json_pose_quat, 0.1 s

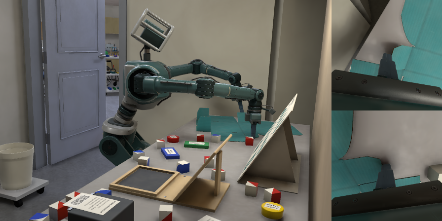R 596 -169 772, 1 -1 -100, 2 -100 1, 0. L 586 241 819, 27 3 -96, 7 -100 -2, 0. Base. Camera 315 -1852 1218, -9 98 -19, 99 10 3
{"right": {"position": [0.596, -0.169, 0.772], "rotation": [0.004, 1.000, 0.008, 0.004], "gripper": 0.000}, "left": {"position": [0.586, 0.241, 0.819], "rotation": [0.013, -0.990, -0.035, -0.139], "gripper": 0.000}, "base": [0.000, 0.000, 0.000]}

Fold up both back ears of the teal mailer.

{"right": {"position": [0.596, -0.166, 0.772], "rotation": [0.000, 1.000, 0.009, 0.004]}, "left": {"position": [0.586, 0.221, 0.827], "rotation": [0.008, -0.990, -0.033, -0.137]}}
